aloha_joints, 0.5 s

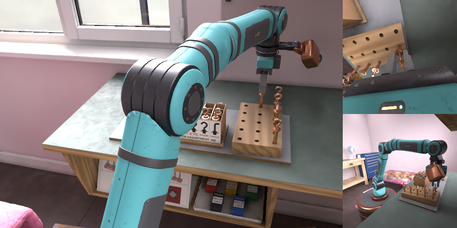R joints 21 27 69 0 84 74, 869 -314 126, 0 0 -100, 100 -9 0, 19. Base. Camera -90 -241 613, 82 21 -53, 21 -98 -6
[0.371, 0.476, 1.199, 0.002, 1.462, 1.292, 0.17, 0.000, 0.000, 0.000]

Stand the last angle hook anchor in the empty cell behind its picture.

[0.372, 0.476, 1.158, 0.002, 1.504, 1.284, 0.00, 0.000, 0.000, 0.000]
